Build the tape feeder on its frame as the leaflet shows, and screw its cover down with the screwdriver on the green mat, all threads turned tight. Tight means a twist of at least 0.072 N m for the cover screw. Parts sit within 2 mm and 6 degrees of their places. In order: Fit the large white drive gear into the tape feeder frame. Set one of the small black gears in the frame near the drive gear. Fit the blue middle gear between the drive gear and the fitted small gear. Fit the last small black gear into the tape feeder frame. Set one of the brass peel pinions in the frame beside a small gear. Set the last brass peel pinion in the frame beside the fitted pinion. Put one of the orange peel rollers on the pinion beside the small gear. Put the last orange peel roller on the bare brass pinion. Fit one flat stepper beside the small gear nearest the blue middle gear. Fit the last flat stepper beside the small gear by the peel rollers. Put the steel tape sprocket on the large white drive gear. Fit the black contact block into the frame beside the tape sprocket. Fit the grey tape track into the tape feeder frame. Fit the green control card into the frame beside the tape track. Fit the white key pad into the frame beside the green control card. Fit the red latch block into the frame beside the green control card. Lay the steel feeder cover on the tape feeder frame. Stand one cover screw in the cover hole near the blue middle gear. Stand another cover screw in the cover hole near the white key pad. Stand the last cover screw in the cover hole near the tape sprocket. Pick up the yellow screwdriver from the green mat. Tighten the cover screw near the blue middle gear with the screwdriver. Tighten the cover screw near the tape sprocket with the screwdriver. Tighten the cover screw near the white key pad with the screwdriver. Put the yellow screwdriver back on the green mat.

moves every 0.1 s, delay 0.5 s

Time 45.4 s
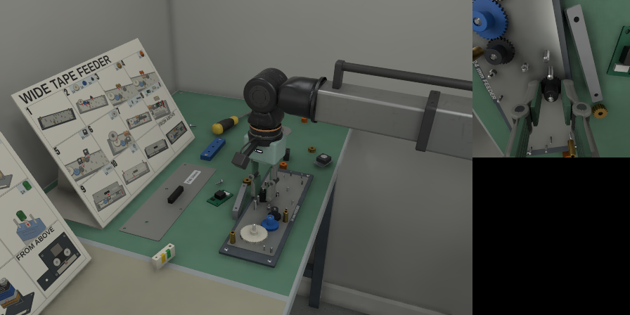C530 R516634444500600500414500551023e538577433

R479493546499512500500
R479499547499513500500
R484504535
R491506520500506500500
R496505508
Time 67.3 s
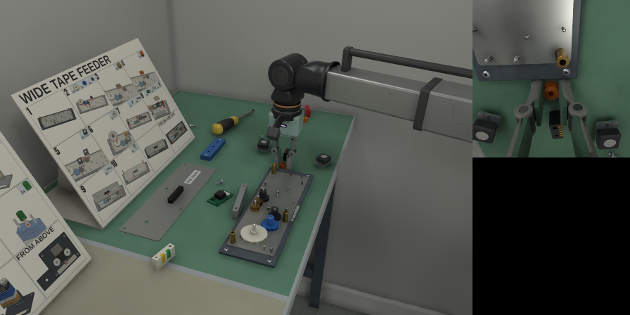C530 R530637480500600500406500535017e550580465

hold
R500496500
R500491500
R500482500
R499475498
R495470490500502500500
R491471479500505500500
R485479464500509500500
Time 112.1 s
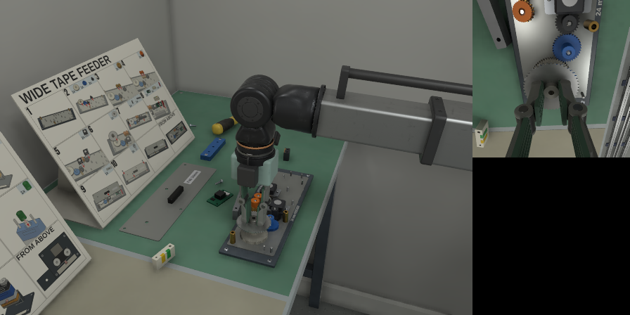C530 R510627414501600500593499464017e534571407

R500507500
R500505500
hold
hold
hold
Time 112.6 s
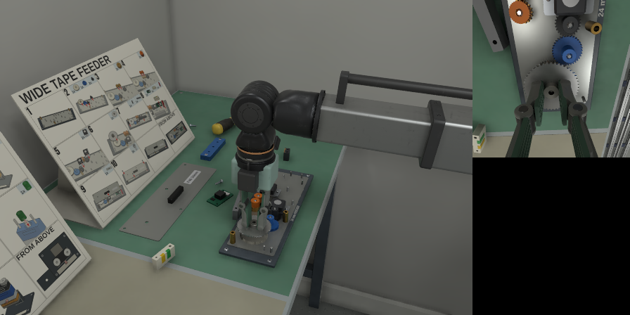C530 R510629414501600500593499464017e534573407

R500501500500500499510
R500501500500500499509
hold
hold
R500499500
R500496500
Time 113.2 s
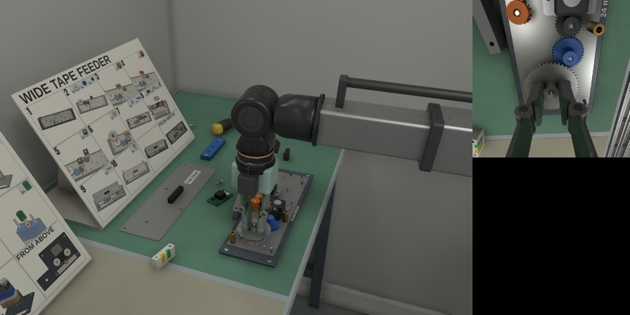C530 R510631414501600500593499464017e534575407

R500491501
R503485509
R506481519500499500500
R511484536500498501500
R515491549500497501500
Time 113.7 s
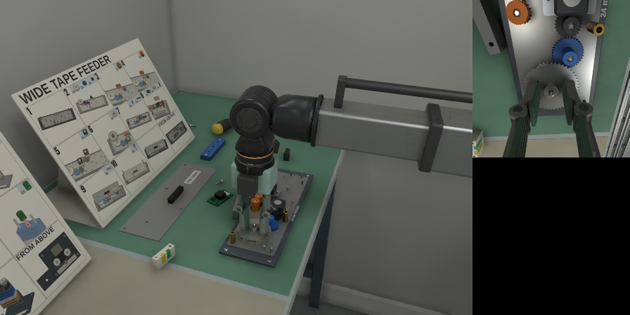C530 R510631414501600500593498464026e533575407

R518497559500496500500
R519500562500496500500
R519500563500496500500
R520500563500497500500
R520500564501496500500
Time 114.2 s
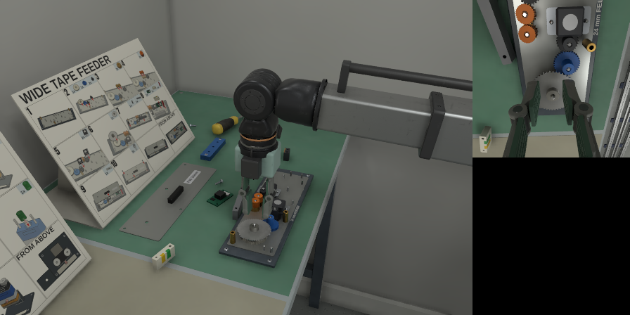C530 R512625421501600500594499466026e535570411

R520500564501496500500
R520500564501496500500
R520500563500497500500
R520500563500497500500
R519500563500497500503
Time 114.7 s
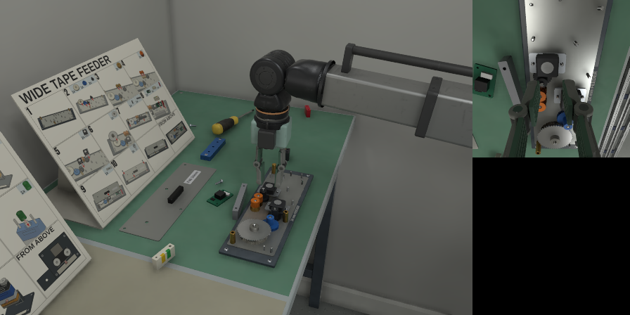C530 R521625449501600499596499471026e542570438

R519501560501496500500
R517502555
R512505539501498500500
R507506522
R503505509500499500500
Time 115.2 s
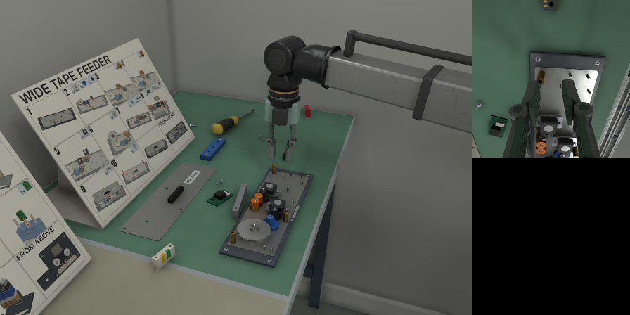C530 R528625473500600499597499475026e547570456

R501503502
hold
hold
hold
R500501500
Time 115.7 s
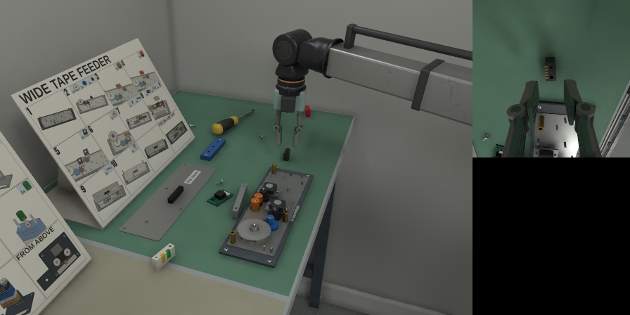C530 R533627490500600500598500479029e552571474

R500504500
R500508500500501500500
R500512500
R499515500
R499516500
R500515500
R500513500
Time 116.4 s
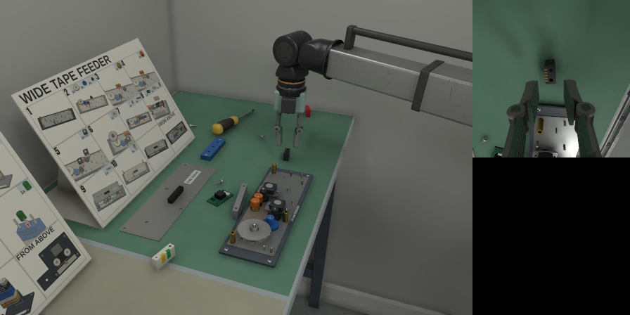C530 R533628491500600500598500479029e552572474

R500510500
R500508501
hold
hold
hold
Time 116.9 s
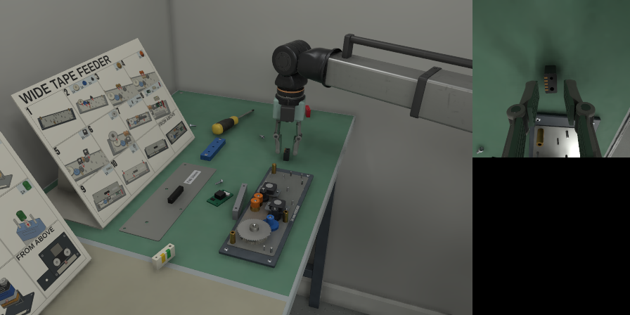C530 R533633491500600500598500478029e552577475

R500500500500500500480
hold
hold
hold
hold
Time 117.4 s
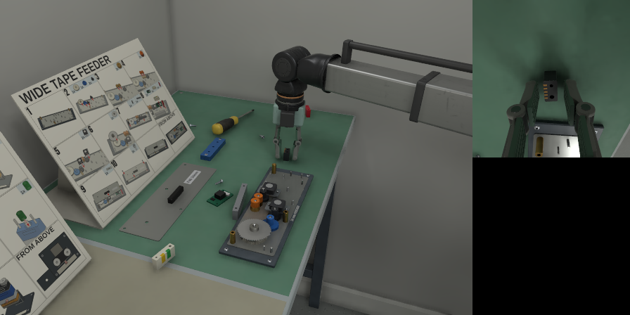C530 R533636491500600500598500478029e552579475

hold
R500500500500500500494
hold
hold
R500496500
R500490499
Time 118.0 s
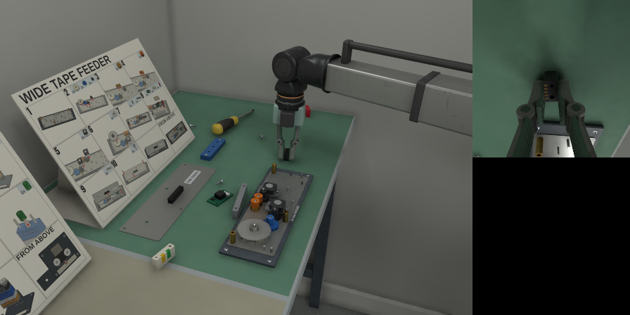C530 R533636491500600500598500478014e552579475

R500479499
R500471498500499500500
R498467489500495500500
R496468477500489500500
R493477463500483500500
R492486453500479500500
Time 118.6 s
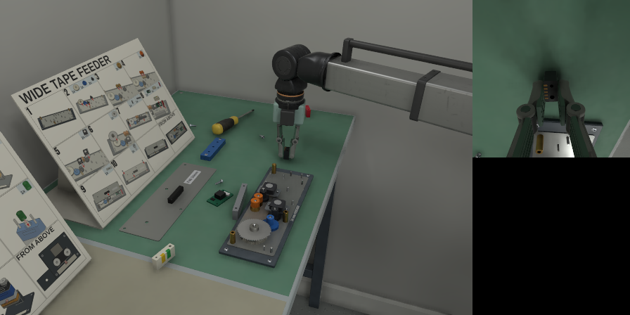C530 R533633491500600500598500478013e552577475

R491495448500476500500
R490499446500475500500
R490500446500475500500
R490500446500475500500
R490500445499475500500
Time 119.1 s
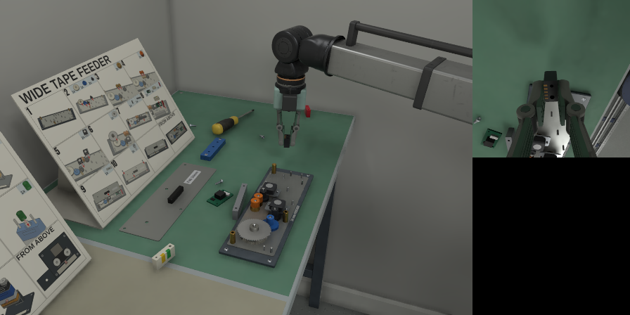C530 R531622481500600500600500494013e551567465

R490500445499475500500
R490500445499475500500
R490500446500475500500
R490500445500475500500
R490500445500475500500
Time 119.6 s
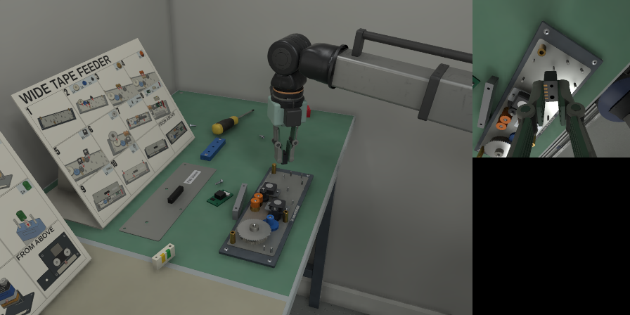C530 R528622461500600501597500526013e549567449

R490500446500475500500
R490500446500475500500
R490500446499475500500
R490500445499475500500
R490501446499475500500
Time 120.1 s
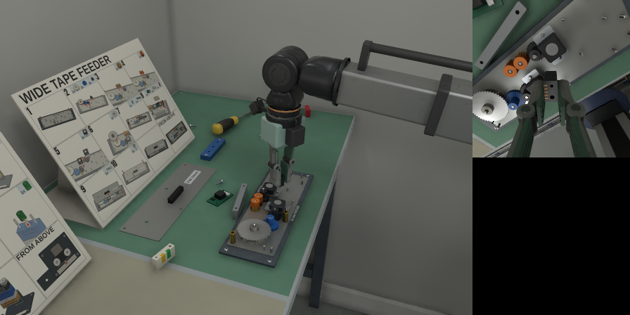C530 R523622436500600501579499561013e546567425

R491504449500476500500
R493510460500481500500
R495514473500487500500
R497514486
R499510494
